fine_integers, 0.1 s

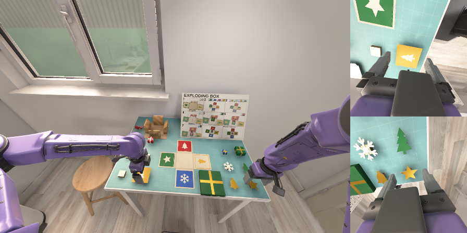R 389 -348 47, 0 0 -100, 1 -100 0, 72. L 392 181 60, 1 -1 -100, -100 -1 -1, 94. Base. Camera 135 7 625, 77 6 -64, 7 -100 0
38885,-34779,4699,-31401,-135,41,7221,39230,18103,6016,22360,-22035,160,9400,0,0,0

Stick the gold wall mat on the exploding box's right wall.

38941,-34810,4637,-31416,-122,13,7221,39175,19683,4743,22378,-22054,-8,9400,0,0,2
